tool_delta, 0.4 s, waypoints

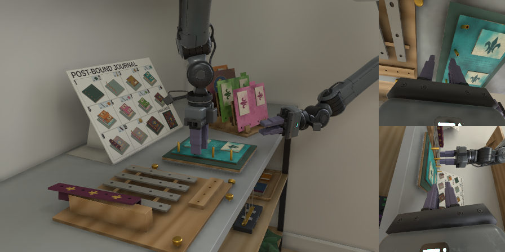R 237 325 1035, -92 6 -40, 1 -99 -17, 19. L 26 338 897, 0 100 0, 42 0 91, 36. Base. Camera 1220, 0 29 96, 100 1 0

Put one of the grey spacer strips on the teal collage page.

R440512420480547462500 L528434484501500499500 B500500500
